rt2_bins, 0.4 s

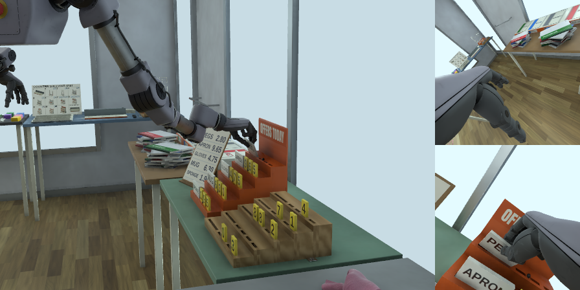R 588 -553 208, 29 -42 -86, 45 -74 51, 0, tips 15 39 124, 21 54 125, 5 54 125, -12 43 56, -28 40 51. L 593 425 346, 0 0 -100, -100 0 0, 96, tips 15 12 123, 26 -105 124, 5 -106 125, -16 -106 122, -40 -102 103. Base. Camera -1168 -868 547, 95 24 -19, 24 -97 -2

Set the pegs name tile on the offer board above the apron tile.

0 136 119 121 168 162 134 255 128 128 128 128 128 128 128 128 128 128 128 128 128 128 128 128 128 128 128 128 128 0 128 128 128 128 128 128 128 128 128 128 128 128 128 128 128 128 128 128
